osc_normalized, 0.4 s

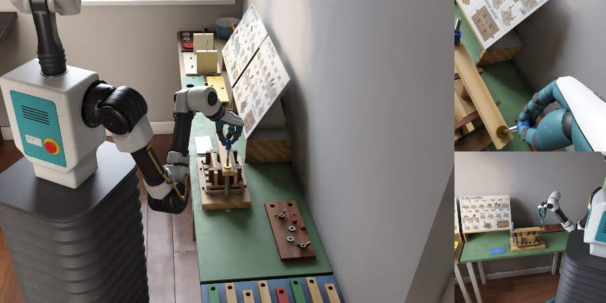R 389 -319 276, -1 -3 -100, 87 -50 0, 7, tips 15 34 124, 23 51 125, 7 61 125, -10 43 57, -21 41 52. Base. Camera -898 -841 1195, 76 31 -57, 40 -92 3

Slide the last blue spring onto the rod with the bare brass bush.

[0.004, 0.001, -0.029, 0.000, 0.000, 0.000, 1.00, 0.000, 0.000, 0.000, 0.000, 0.000, 0.000, 0.000, 0.000, 0.000, 0.000, 0.000, 0.000, 0.000, 0.000, 0.000, 0.000, 0.000, 0.000]
